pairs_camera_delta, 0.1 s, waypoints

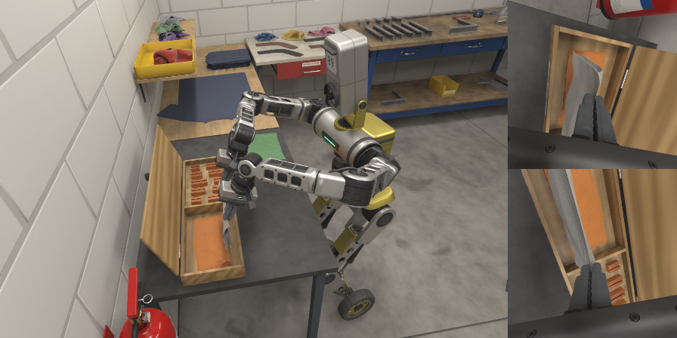R -107 46 1171, -36 77 53, -92 -21 -33, 2. L -83 149 1038, -36 77 54, -92 -20 -32, 2. Base. Camera 1793, -5 -78 -62

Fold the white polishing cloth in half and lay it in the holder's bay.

R: position x=-54 y=+19 z=+6 rotation rx=-0.7 ry=-3.8 rz=+4.9 grip=-2 | L: position x=-54 y=+20 z=+5 rotation rx=-1.1 ry=-4.1 rz=+4.9 grip=-2 | base forward=+0 left=+0 turn_left=+0.0
